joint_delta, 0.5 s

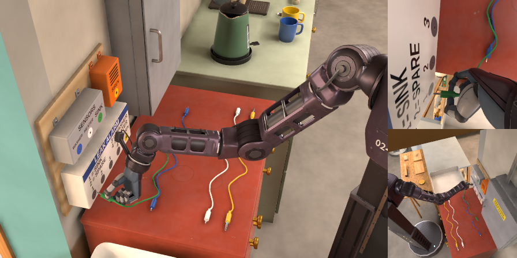R joints 20 27 31 68 33 -72 141, 528 -488 98, 95 1 -31, -31 1 -95, 2, tips 14 27 90, 21 46 91, 5 37 53, -9 36 47, -18 35 43. Torso joints 888. Base. Camera 840 211 991, -49 -57 -66, -76 65 0

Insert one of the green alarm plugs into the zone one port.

R562483498463411459665498t502509496i497493496m500500501r500500500l501500500 B500500500
